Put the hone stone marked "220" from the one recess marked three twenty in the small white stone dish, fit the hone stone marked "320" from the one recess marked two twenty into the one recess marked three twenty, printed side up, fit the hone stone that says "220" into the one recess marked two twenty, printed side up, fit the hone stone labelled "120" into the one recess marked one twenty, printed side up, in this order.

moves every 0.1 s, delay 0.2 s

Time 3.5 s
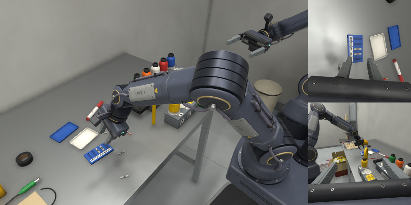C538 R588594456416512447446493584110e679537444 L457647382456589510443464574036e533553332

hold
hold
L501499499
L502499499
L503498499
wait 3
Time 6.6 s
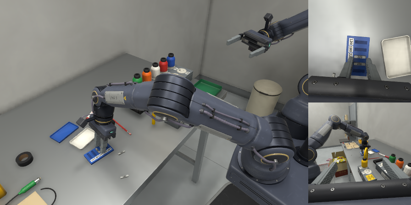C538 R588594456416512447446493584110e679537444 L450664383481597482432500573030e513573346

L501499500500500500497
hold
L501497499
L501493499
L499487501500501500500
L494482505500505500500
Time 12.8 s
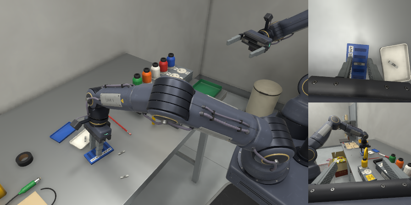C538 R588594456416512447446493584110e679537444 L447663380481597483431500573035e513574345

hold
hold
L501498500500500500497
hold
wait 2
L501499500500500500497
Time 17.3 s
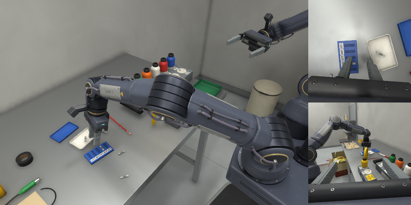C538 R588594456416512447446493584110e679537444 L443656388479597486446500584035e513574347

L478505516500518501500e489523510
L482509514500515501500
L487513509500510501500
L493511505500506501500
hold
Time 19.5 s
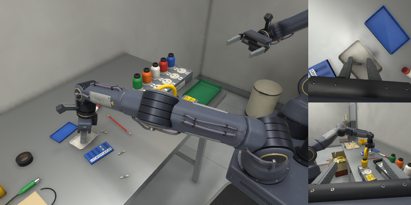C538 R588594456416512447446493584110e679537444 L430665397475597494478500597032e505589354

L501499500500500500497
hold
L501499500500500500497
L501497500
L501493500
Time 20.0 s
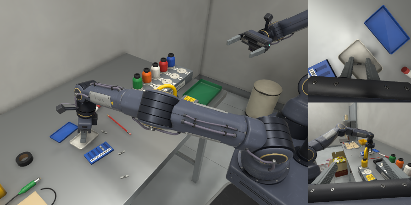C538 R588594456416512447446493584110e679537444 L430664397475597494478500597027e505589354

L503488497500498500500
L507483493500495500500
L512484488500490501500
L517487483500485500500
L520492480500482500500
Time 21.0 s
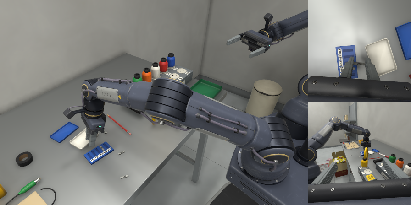C538 R588594456416512447446493584110e679537444 L442657385479597485442500581027e512576346

L508511493500494500500
hold
hold
hold
hold
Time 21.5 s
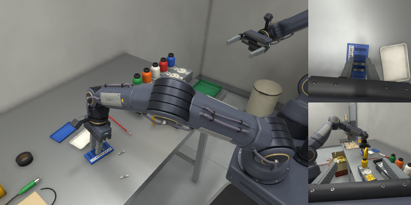C538 R588594456416512447446493584110e679537444 L447662380481597483431500573027e513574344

L501501500
L501502500
L502502500
L501502500
L501502500
hold
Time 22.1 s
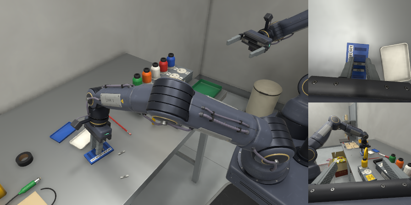C538 R588594456416512447446493584110e679537444 L447663381481597483431500573027e513574344

hold
L501500499500500500508
hold
hold
hold
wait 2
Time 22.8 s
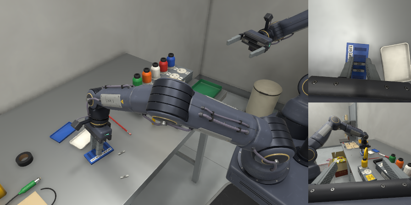C538 R588594456416512447446493584110e679537444 L447664381482597483431500573035e512575345

L501498500
L501494500
L501490500500501500500
L501487503500504500500
L501485506500508501500
L500486510500512501500
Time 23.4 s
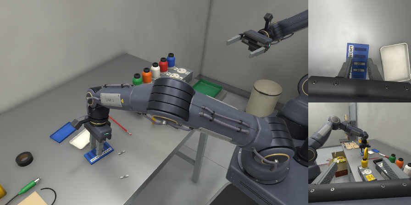C538 R588594456416512447446493584110e679537444 L447662381482597483432500573035e513574344

L500488514500516500500
L500491515500518500500e499501498
L501494515500519500500
L501496515500519500500
L501496515500518501500
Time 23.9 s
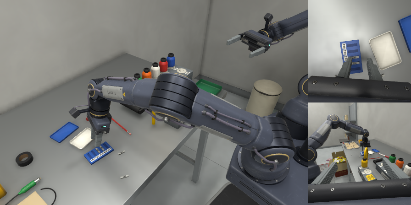C538 R588594456416512447446493584110e679537444 L447656386477597487451500587035e514572344

L501497515500518501500
L501498515500518501500
L501499514500518500500
L501499515500519500500
L501500515501518500500e495509498
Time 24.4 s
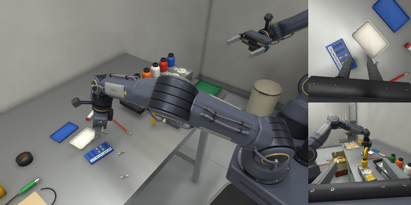C538 R588594456416512447446493584110e679537444 L447655395474596496484500599035e514572344

L501502515500518500500
L501503514500518500500
L501503516500518501500
L502505514500518501500
L502507513501516500500
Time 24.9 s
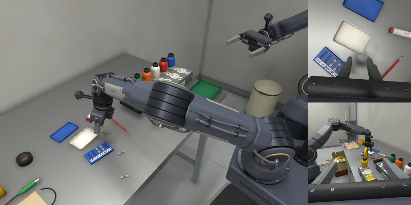C538 R588594456416512447446493584110e679537444 L446656403474596505519500598035e512576344

L501510510501513500500
L501510506500508500500
L501506503500504500500
hold
hold
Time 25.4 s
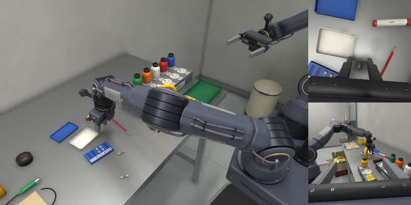C538 R588594456416512447446493584110e679537444 L446661409476596512544500590035e509581345

hold
L501499500500500501497
hold
hold
hold
hold
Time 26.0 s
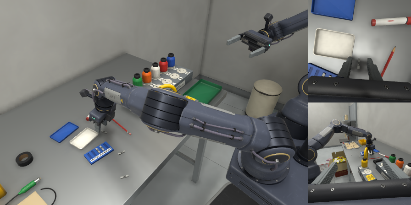C538 R588594456416512447446493584110e679537444 L446661410475596512545500589035e509581345

L501499499500500500497
hold
L501499499500500500497
hold
L501499500500500500497
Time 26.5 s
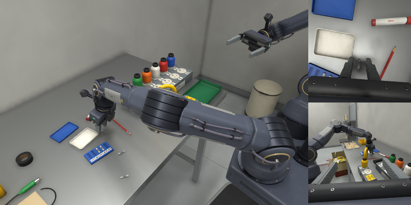C538 R588594456416512447446493584110e679537444 L446661409476596512545500589029e509581345

hold
L501499500500500500497
hold
L501499500500500500497
hold
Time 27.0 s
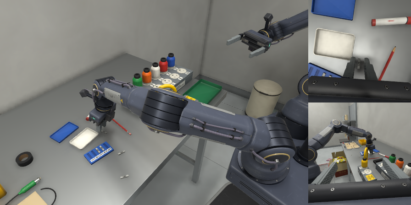C538 R588594456416512447446493584110e679537444 L446661409476596512545500589020e509581345

L502499500500500500497
hold
L501499499
L500501499
L500504499
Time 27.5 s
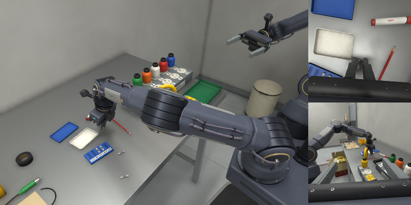C538 R588594456416512447446493584110e679537444 L447661410476596512545500589014e509581345

L501507500
L501508500
L501506500
L501504499
hold
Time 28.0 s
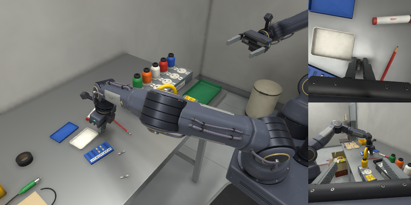C538 R588594456416512447446493584110e679537444 L446664409476596512545500589014e508582345

L501500500
hold
hold
hold
L501499499500500500497
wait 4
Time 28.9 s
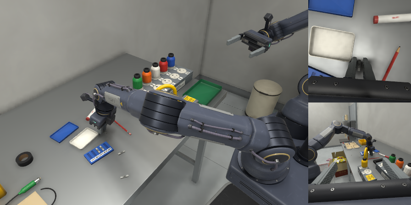C538 R588594456416512447446493584110e679537444 L446666409476596512545500589014e508583345

L501499500500500500497
hold
L501499500500500500497
hold
hold
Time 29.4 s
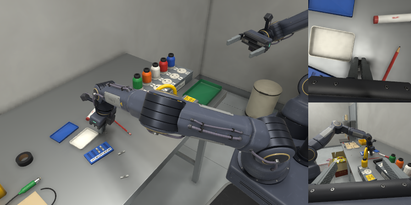C538 R588594456416512447446493584110e679537444 L446666409476596512545500589007e508583345

L501497500
L501493500e500500498
L500487497500501501508e501498495
L500482492500502500500
L498480483500505500500
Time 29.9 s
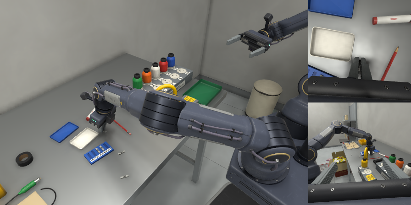C538 R588594456416512447446493584110e679537444 L446664410476596512545500589005e508583345

L494480470500509500500
L492486459500513500500
L490493455500515500500
L490502454500514500500
L492509459500513500500e502513474
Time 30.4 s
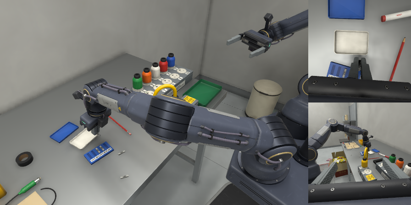C538 R588594456416512447446493584110e679537444 L444655395478596516559500581005e511579335

L494514468500510500500
L497516481500506500500
L500512492
L501505498
hold
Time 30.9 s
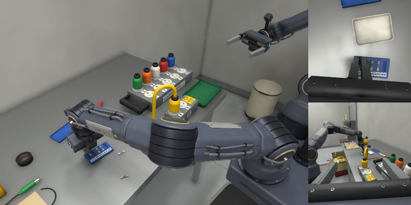C538 R588594456416512447446493584110e679537444 L440662378482596520573500569005e513585323

hold
L501500500
L501501500
L501502500499500500500
L502502500
L502502500
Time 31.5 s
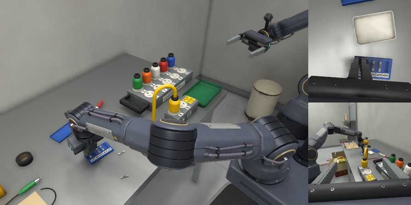C538 R588594456416512447446493584110e679537444 L440663378482596519573500569005e513586323

hold
hold
L501499500500500500510
hold
hold
hold
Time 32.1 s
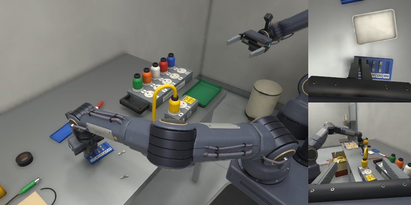C538 R588594456416512447446493584110e679537444 L440664378482597519573500569005e512586323

hold
L501495500
L501490500
L503481499500500501500
L506473499499499503500
L512463498498498508500e519469494
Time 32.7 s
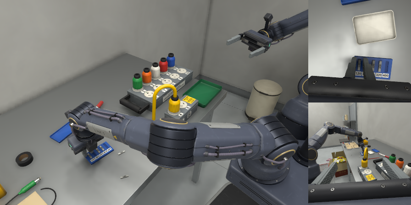C538 R588594456416512447446493584110e679537444 L440663378482597519573500569015e513585323

L518455497497497511500e528459492
L521453495496496513500e534454496
L522456496496497514500
L519467497496497512500
L513478497497498508500
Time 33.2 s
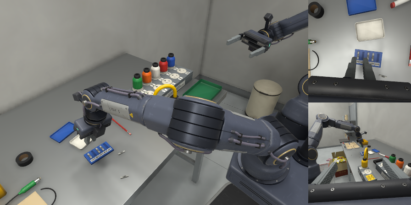C538 R588594456416512447446493584110e679537444 L447642377466593513568515572015e525567321

L507489499
L503496499500500501500
hold
hold
hold
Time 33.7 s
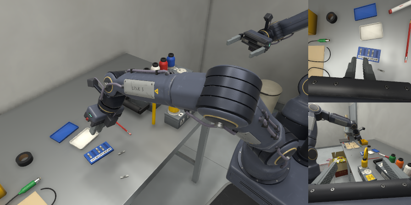C538 R588594456416512447446493584110e679537444 L453632376454589508564526573015e536555323

hold
hold
hold
hold
hold
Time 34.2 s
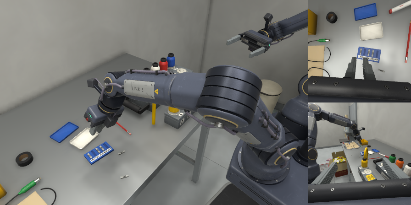C538 R588594456416512447446493584110e679537444 L452632376454589508564526573015e536555323

hold
hold
hold
hold
hold
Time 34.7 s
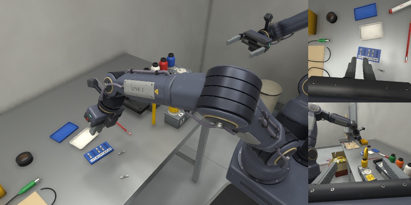C538 R588594456416512447446493584110e679537444 L452632376454589508564526573015e536555323

done
